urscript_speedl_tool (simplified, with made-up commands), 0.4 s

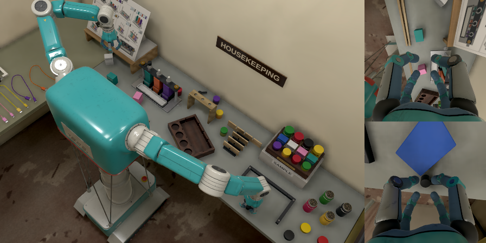R 376 1506 553, -1 100 0, 20 0 -98, 35, tips 0 -24 123, 24 0 123, 0 24 123, -24 0 123. L -324 1274 1323, 1 100 0, -3 0 100, 35, tips 0 24 123, 24 0 123, 0 -24 123, -24 0 123. Base. Camera 1545, 3 83 56, 100 -4 0

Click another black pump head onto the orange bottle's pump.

right: speedl(in_tool([0.003, -0.001, 0.021, 0.00, 0.02, 0.00]), a=5)
right: rq_move(184)
right: set_thumb([0.000, 0.000, 0.000])
right: set_index([0.000, 0.000, 0.000])
right: set_middle([0.000, 0.000, 0.000])
right: set_ring([0.000, 0.000, 0.000])
left: speedl(in_tool([0.000, 0.000, 0.000, 0.00, 0.00, 0.00]), a=5)
left: rq_move(183)
left: set_thumb([0.000, 0.000, 0.000])
left: set_index([0.000, 0.000, 0.000])
left: set_middle([0.000, 0.000, 0.000])
left: set_ring([0.000, 0.000, 0.000])
set_base([0.000, 0.000, 0.000])
